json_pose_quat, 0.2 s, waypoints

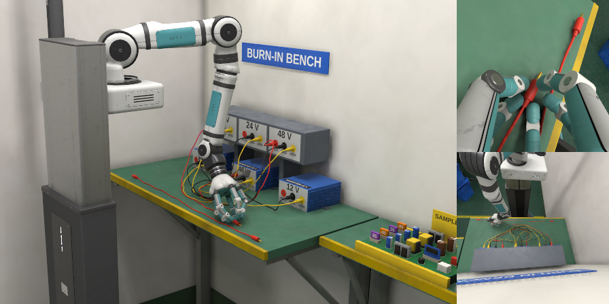R 329 -268 23, -7 -64 -77, -92 34 -20, 25, tips 0 -21 147, 20 -7 146, 12 17 146, -12 17 147, -19 -7 147. Base. Camera -895 -1759 752, 60 75 -25, 78 -62 1
{"arm": {"position": [0.329, -0.268, 0.023], "rotation": [0.217, 0.509, -0.790, 0.265], "gripper": 0.025, "thumb": [0.000, -0.021, 0.147], "index": [0.020, -0.007, 0.146], "middle": [0.012, 0.017, 0.146], "ring": [-0.012, 0.017, 0.147], "little": [-0.019, -0.007, 0.147]}, "base": [0.000, 0.000, 0.000]}

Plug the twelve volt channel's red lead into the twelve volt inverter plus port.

{"arm": {"position": [0.330, -0.267, 0.021], "rotation": [0.215, 0.513, -0.788, 0.265], "gripper": 0.014, "thumb": [0.000, -0.015, 0.147], "index": [0.012, -0.004, 0.146], "middle": [0.007, 0.011, 0.146], "ring": [-0.009, 0.013, 0.147], "little": [-0.014, -0.005, 0.147]}}
